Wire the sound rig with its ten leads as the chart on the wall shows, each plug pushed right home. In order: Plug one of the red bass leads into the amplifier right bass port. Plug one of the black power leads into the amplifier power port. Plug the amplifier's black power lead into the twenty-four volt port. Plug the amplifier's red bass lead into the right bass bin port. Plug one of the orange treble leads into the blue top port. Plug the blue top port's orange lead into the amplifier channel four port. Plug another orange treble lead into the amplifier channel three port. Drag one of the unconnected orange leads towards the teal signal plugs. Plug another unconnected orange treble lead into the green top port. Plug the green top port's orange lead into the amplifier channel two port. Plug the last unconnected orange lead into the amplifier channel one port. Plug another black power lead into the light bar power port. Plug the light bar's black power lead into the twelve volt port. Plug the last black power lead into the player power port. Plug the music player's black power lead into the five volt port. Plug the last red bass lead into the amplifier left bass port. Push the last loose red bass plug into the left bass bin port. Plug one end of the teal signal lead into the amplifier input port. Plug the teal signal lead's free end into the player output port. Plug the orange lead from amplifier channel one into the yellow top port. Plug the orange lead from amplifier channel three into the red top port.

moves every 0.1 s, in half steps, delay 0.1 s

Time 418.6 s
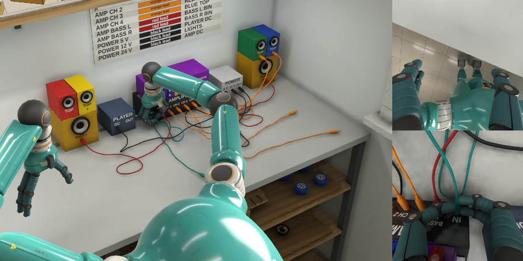C534 R467802715502597523419514443004t500488630i512508630m488510631e526750658 L410743539500600500559500581126t500575645i512426647m488426647e389718476

Rt500494500i500508501m500506499
Rt500494501i500509502m500507500
Rt500494501i500505501m500505501
hold
hold
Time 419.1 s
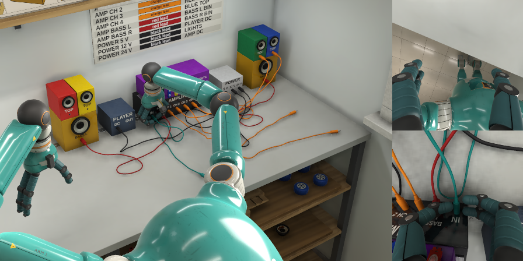C534 R466802715501597523419514443016t500483629i512517630m488516630e527750658 L409743539500600500559500581126t500575645i512426647m488426647e389718476

R507472492498500500500
R515444482t500498501
R529430457495500507500t500500501
R545432433492502512500t500501500i500501500m500501500
R556440420491512514500
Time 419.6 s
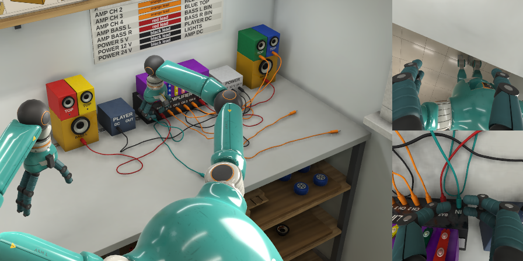C534 R471790708498598520418510443020t500480630i512517630m488517631e537746656 L409743539500600500559500581126t500575645i512426647m488426647e389718476

R557452414488526513500
R550474419492548508500
R540492432495566505500
R532502442496574501500
R528506449496574499500
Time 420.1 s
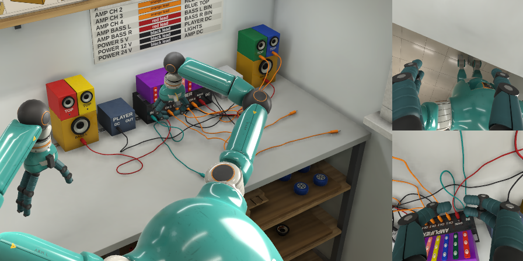C534 R484782688496598517402500480019t500481630i512518631m488518631e555744650 L409743539500600500559500581126t500575645i512426647m488426647e389718476

R526508451498574500500
R526510449498576500500
R526508449498576498500
R526508451498574498500
R527508453498574500500
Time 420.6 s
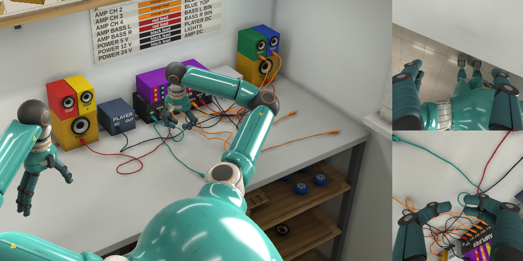C534 R492784674508598515412500548019t500481630i512518631m488518631e559743648 L409743539500600500559500581126t500575645i512426647m488426647e389718476

R527508453498574500500
R526508451498574500500
R526506451498576498500
R528506451498576498500
R526508451500574500500e522506489
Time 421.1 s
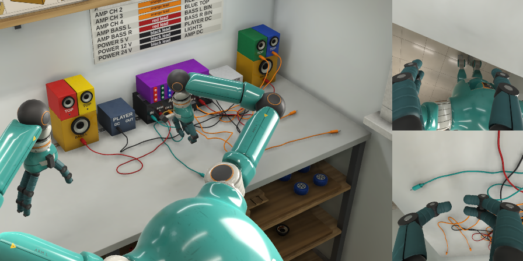C534 R499785662515599507458500591019t500481630i512518631m488518631e563743646 L409743539500600500559500581126t500575645i512426647m488426647e389718476

R526508451500574500500
R527506453498574500500
R529508453498576498500
R529508453498574500500
R524506460498564500500
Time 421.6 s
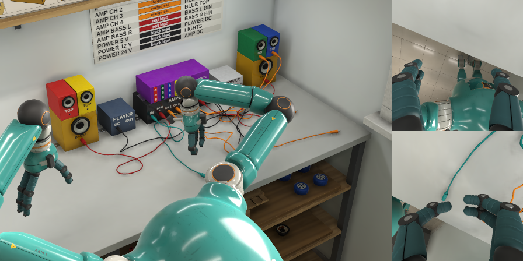C534 R507788647516599495533500594019t500481630i512518631m488518631e572744640 L409743539500600500559500581126t500575645i512426647m488426647e389718476

R519504467500552500500e528506480
R511504477500534500500e516508488
R507502486498520500500
hold
R502500500500502498500
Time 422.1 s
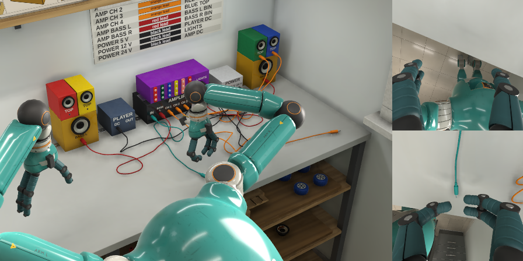C534 R511789640513599489563500577019t500481630i512518631m488518631e577745636 L409743539500600500559500581126t500575645i512426647m488426647e389718476

hold
R500500500500500500500
R498504500
R498526498
R498550498
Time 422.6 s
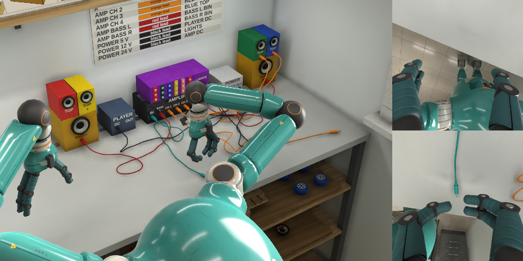C534 R511789640513599489564500577019t500481630i512518631m488518631e577745636 L409743539500600500559500581126t500575645i512426647m488426647e389718476

R500560498
R500562498
R500552498
R500540500
R500526500
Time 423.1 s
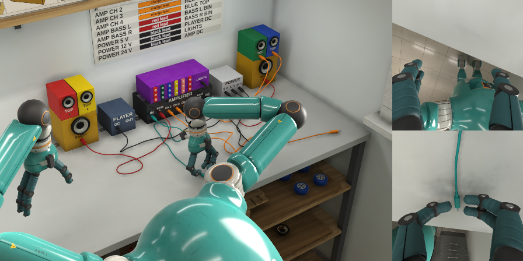C534 R511804640513598489564500577019t500481630i512518631m488518631e577744636 L409743539500600500559500581126t500575645i512426647m488426647e389718476

R500516500
hold
hold
hold
Rt500505500i500496501m500495500
hold
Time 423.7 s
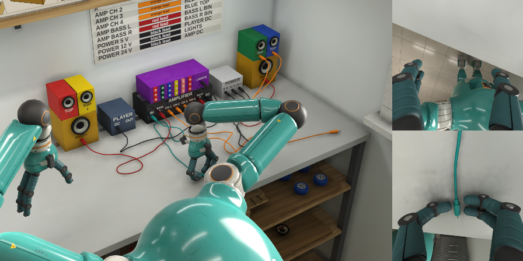C534 R511807640513599489564500577018t500482630i512517629m488517631e577744635 L409743539500600500559500581126t500575645i512426647m488426647e389718476

Rt500505500m500495500
R502500498t500504500i500496501m500495500
Ri500496501m500495500
Rt500503500i500496501m500495500
Rt500498500i500496501m500500499
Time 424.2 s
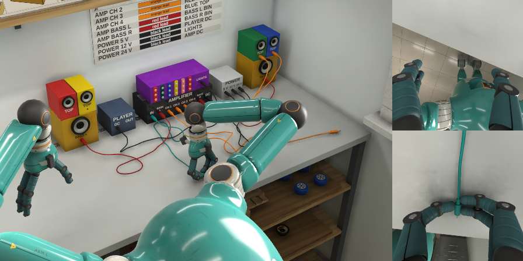C534 R511807640513599489564500577006t500487630i512512630m488511631e578744635 L409743539500600500559500581126t500575645i512426647m488426647e389718476

Rt500500499i500500501m500499499
Rt500505496i500497498m500495497
Rt500511493i500494497m500491496
Rt500514491i500491495m500489494
Ri500490495m500488494
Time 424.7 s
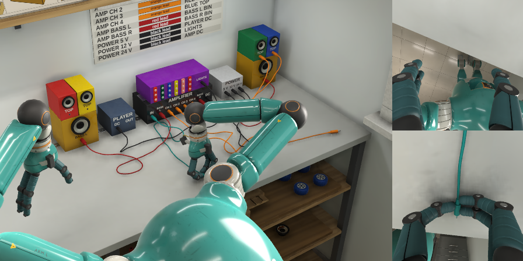C534 R511807640513599489564500577004t500488629i512510629m488510631e578744635 L409743539500600500559500581126t500575645i512426647m488426647e389718476

hold
R500484500t500513491m500487493
R500456500
R493430506500490500500i500491495
R481418516500470500500
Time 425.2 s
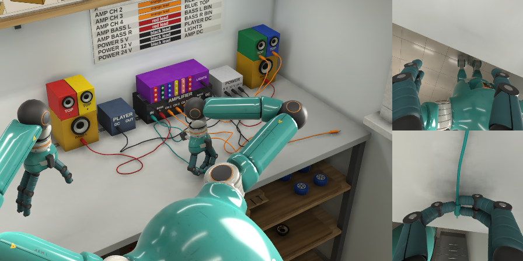C534 R511801640513599489563500577004t500488629i512509629m488510631e578744635 L409743539500600500559500581126t500575645i512426647m488426647e389718476

R469432525502448498500
R458464534503434497500
R455488536503426497500
R455496536504424499500
R455498536504424501500
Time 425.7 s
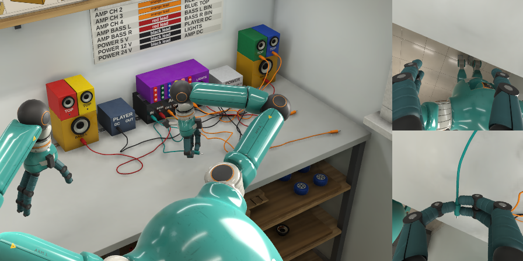C534 R501789648518598500513498599004t500488629i512509629m488510631e566743644 L409743539500600500559500581126t500575645i512426647m488426647e389718476

R455498538504424501500
R455498536504424501500
R455498536504424501500
R455498538505424503500
R457498538505424503500
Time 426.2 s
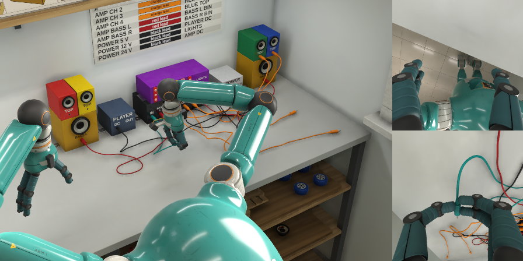C534 R488789658512598514445495583004t500488629i512509629m488510631e556744649 L409743539500600500559500581126t500575645i512426647m488426647e389718476

R457496536505424503500
R457496536503424503500
R455498538503424503500e490496502
R455498538503422505500
R455494538503422505500
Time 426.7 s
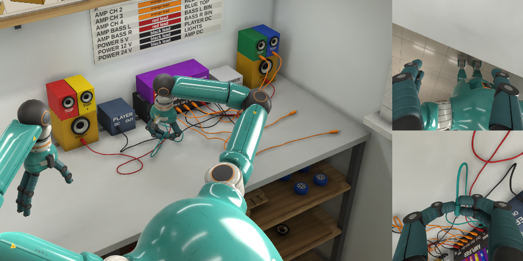C534 R476788669496598519404491527003t500488629i512509629m488510631e552744651 L409743539500600500559500581126t500575645i512426647m488426647e389718476

R458498540501424504500
R456498540501424504500
R454500543501424504500
R450512552501430504500
R445530565501444504500
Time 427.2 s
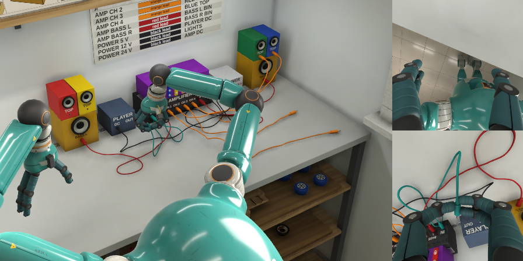C534 R463788680482598510410488458003t500488629i512509629m488510631e546745654 L409743539500600500559500581126t500575645i512426647m488426647e389718476

R449548564501462504500
R460558552
R477552534
R488534519502500500500
R494518510
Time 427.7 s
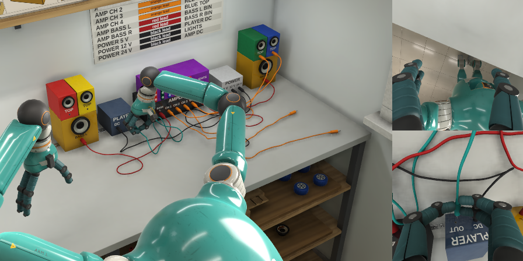C534 R452801693479598505422486438003t500488629i512509629m488510631e533751657 L409743539500600500559500581126t500575645i512426647m488426647e389718476

R499508504
hold
R500500500
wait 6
R498500502
R497498507
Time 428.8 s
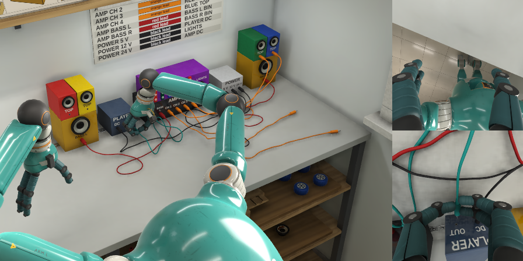C534 R452802694479598506422487438003t500488629i512509629m488510631e532752658 L409743539500600500559500581126t500575645i512426647m488426647e389718476

R496498509
R494498510498502500500
R494498510
R494498510e488496501
R494500510500502500500e488496501
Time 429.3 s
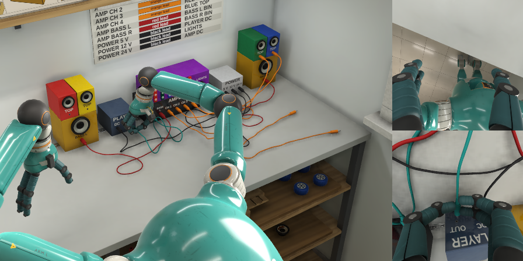C534 R451802696479598505422486439003t500488629i512509629m488510631e530752658 L409743539500600500559500581126t500575645i512426647m488426647e389718476

R494498510e488496501
R495500507
R495502507
R495506507
R493504508
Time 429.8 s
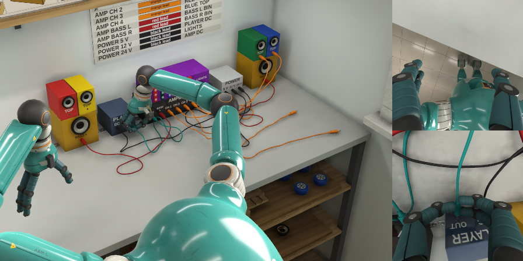C534 R449802699479598505421486440003t500488629i512509629m488510631e526752658 L409743539500600500559500581126t500575645i512426647m488426647e389718476

R493500508
R494498510
R494498510
R492498512
R492498512502500502500
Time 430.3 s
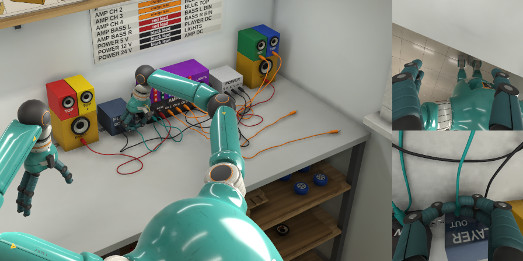C534 R448802700479598505421486440003t500488629i512509629m488510631e524752658 L410743539500600500559500581126t500575645i512426647m488426647e389718476

R491498514505500503500
R489498515505500503500
R487498517505500503500
R487498517505500503500
hold
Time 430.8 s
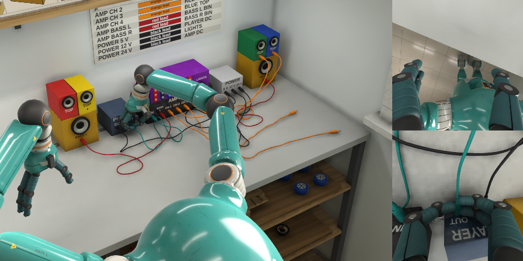C534 R447802702478597507422487439004t500488629i512509629m488510631e523753658 L410743539500600500559500581126t500575645i512426647m488426647e389718476

hold
R491498514
hold
Rt500514491m500487493
R495498507t500511492i500493496m500490494
R500498500t500504496i500500499m500497497
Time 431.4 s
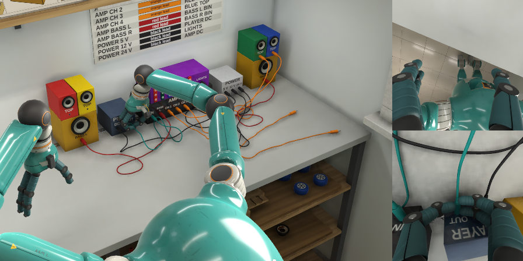C534 R447802702478597508422487439004t500488630i512509629m488510631e524753658 L410743539500600500559500581126t500575645i512426647m488426647e389718476

R502498498t500496499i500506501m500505499
Rt500494500i500508502m500507500
Rt500494501i500508502m500507501
Ri500504501
Rt500499500m500501500
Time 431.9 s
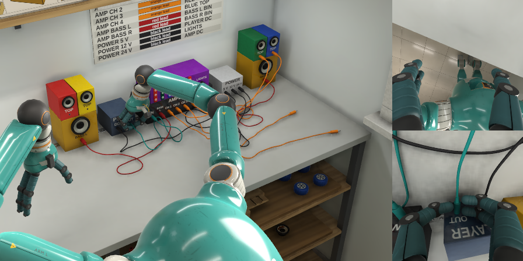C534 R447802702477597509422487439016t500483629i512516631m488516631e525752658 L409743539500600500559500581126t500575645i512426647m488426647e389718476

hold
hold
R501484496
R507464492
R516448478502500498500
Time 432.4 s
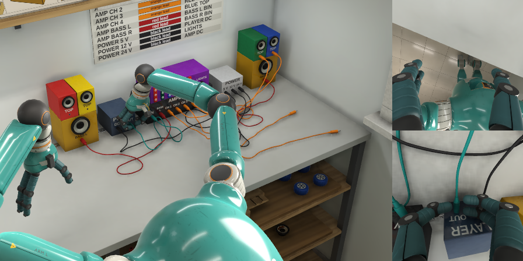C534 R447800701477597509422487439017t500482629i512517631m488517631e525752658 L409743539500600500559500581126t500575645i512426647m488426647e389718476

R526442460503500493500t500499500m500501500
R533444446504500489500
R538452440505500487500i500501500
R537460445503500487500m500501500
R531468452502500489500
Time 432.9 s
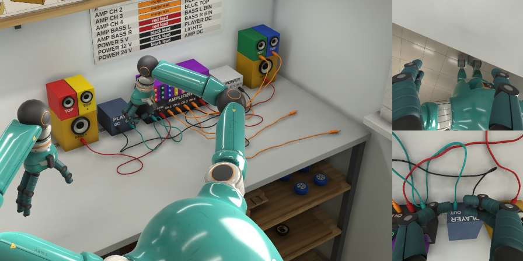C534 R455785689485598513421495439019t500481629i512517631m488517631e532746657 L409743539500600500559500581126t500575645i512426647m488426647e389718476

R521478467502500491500
R514488479
R506494490
hold
hold
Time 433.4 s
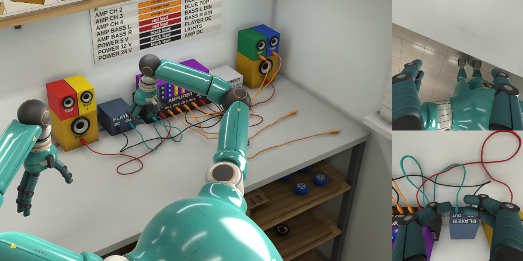C534 R460781683489598514421500439019t500481629i512518631m488518631e536744656 L409743539500600500559500581126t500575645i512426647m488426647e389718476

R500500498
hold
B500499498
B498494492
R500500502 B495486483
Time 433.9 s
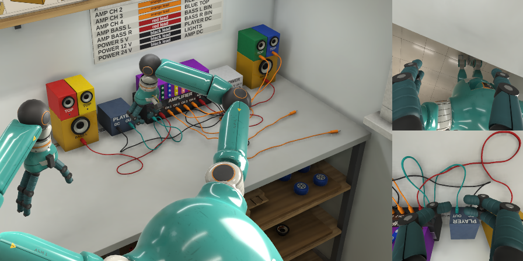C534 R461781683489598514420500439019t500481629i512518631m488518631e536744656 L410743540500600500560500580126t500575645i512426647m488426647e389718476

B493478473
B491473466
B491471463
B491472465
B492476470
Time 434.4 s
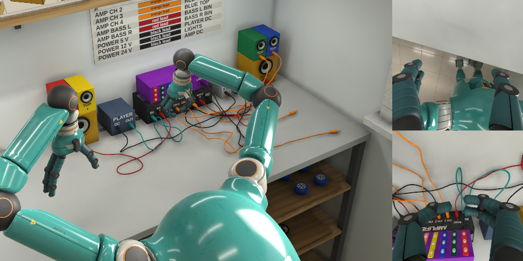C534 R495781696491598515413500450019t500481629i512518631m488518631e567744659 L426743561500600500569500572126t500575645i512426647m488426647e398718501

B494483478
B497491488
hold
hold
hold
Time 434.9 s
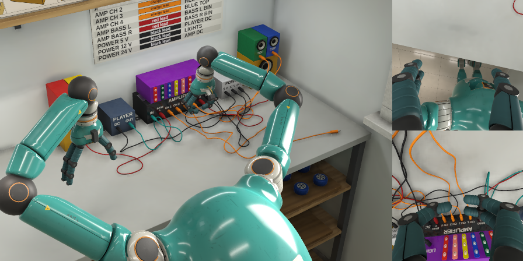C534 R507781699492598515411500454019t500481629i512518631m488518631e577744660 L432743567500600500572500569126t500575645i512426647m488426647e401718508

hold
hold
hold
hold
R531502501500512500500
R564504502500526500500
